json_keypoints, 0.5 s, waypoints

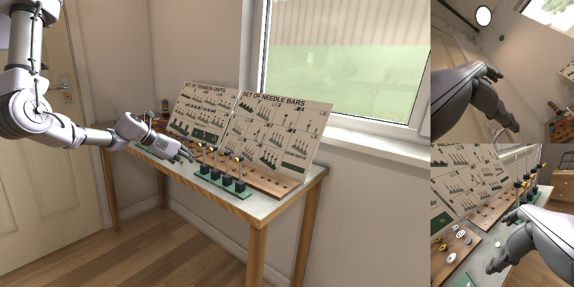R 315 -450 55, 68 8 -72, 1 -99 -10, 96, tips 15 -10 123, 26 103 125, 5 106 125, -11 41 65, -27 38 59. L 289 257 299, 92 -15 -37, -34 20 -92, 96, tips 15 12 123, 26 -105 124, 5 -106 125, -16 -106 122, -40 -102 103. Base. Camera -422 -943 434, 85 39 -35, 42 -91 1
{"right": {"points": [232.9, -459.2, 141.9, 314.5, -392.0, 60.7, 315.5, -507.4, 49.0], "thumb": [14.9, -9.9, 123.4], "index": [25.7, 103.3, 125.2], "middle": [5.0, 105.5, 125.2], "ring": [-11.4, 40.5, 65.5], "little": [-27.1, 38.0, 59.2]}, "left": {"points": [178.5, 274.6, 343.0, 268.9, 268.8, 245.3, 308.2, 245.4, 351.8], "thumb": [15.0, 12.0, 123.1], "index": [25.9, -105.5, 124.4], "middle": [5.0, -106.2, 125.3], "ring": [-16.1, -106.3, 121.7], "little": [-39.7, -102.0, 103.2]}, "base": [0.0, 0.0, 0.000]}

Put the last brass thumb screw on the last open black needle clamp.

{"right": {"points": [269.7, -469.4, 165.8, 303.2, -414.3, 57.0, 339.3, -485.0, 61.4], "thumb": [14.9, 13.3, 124.4], "index": [23.8, 84.4, 125.4], "middle": [5.0, 85.5, 125.2], "little": [-27.2, 38.0, 59.3]}, "left": {"points": [178.6, 274.5, 343.2, 268.9, 268.8, 245.3, 308.4, 245.4, 351.8], "thumb": [15.0, 11.9, 123.1], "index": [25.9, -105.4, 124.4]}}
